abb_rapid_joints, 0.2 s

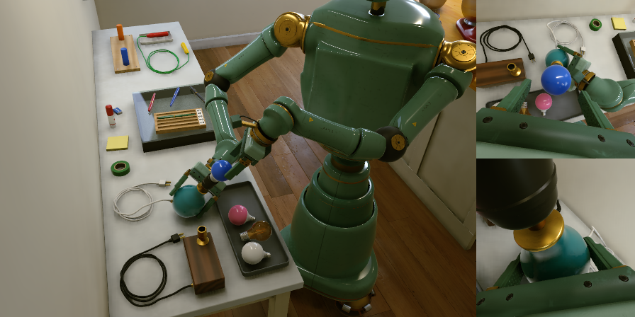R joints 29 50 -56 100 -5 -63 66, 556 -342 852, 88 -22 -42, 9 -79 61, 95. L joints 68 -14 -56 69 77 -91 -157, 505 -212 1026, 19 -56 -81, -93 -36 2, 83. Torso joints 351. Camera 1249 207 1750, -68 -37 -64, -48 88 0
T_ROB_R: MoveAbsJ [28.7,50.2,-55.6,100.3,-4.8,-63.3,66.0], vmax, fine, tool0;
T_ROB_R: g_MoveTo 94.7;
T_ROB_L: MoveAbsJ [68.1,-13.8,-56.3,68.7,76.9,-90.7,-156.6], vmax, fine, tool0;
T_ROB_L: g_MoveTo 83.0;
Set_torso [350.7];

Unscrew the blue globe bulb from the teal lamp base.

T_ROB_R: MoveAbsJ [28.6,50.3,-55.6,100.5,-4.9,-63.4,66.2], vmax, fine, tool0;
T_ROB_R: g_MoveTo 70.0;
T_ROB_L: MoveAbsJ [70.3,-15.9,-62.1,60.7,76.5,-80.7,-161.8], vmax, fine, tool0;
T_ROB_L: g_MoveTo 75.5;
Set_torso [351.7];
